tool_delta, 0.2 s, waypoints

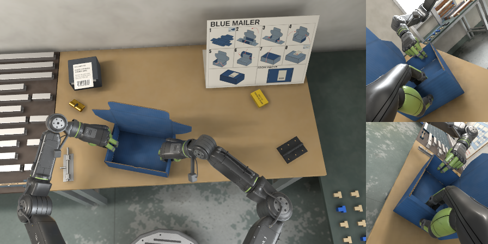R -52 1237 314, -8 100 3, -98 -8 17, 4, tips 15 36 124, 23 55 125, 6 55 124, -10 44 55, -22 42 50. L -282 1233 359, 33 94 -6, -93 33 17, 3, tips 15 -41 121, 25 -59 124, 7 -59 124, -10 -43 54, -22 -42 50. Base. Camera 1290, 0 94 35, 100 0 0

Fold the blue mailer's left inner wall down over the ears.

R501497510501502500496t502520492i498490496m499490495r500500501l500500500 L501499502483500501497t501476488i495517492m499515491r500499502l500500500 B500500500
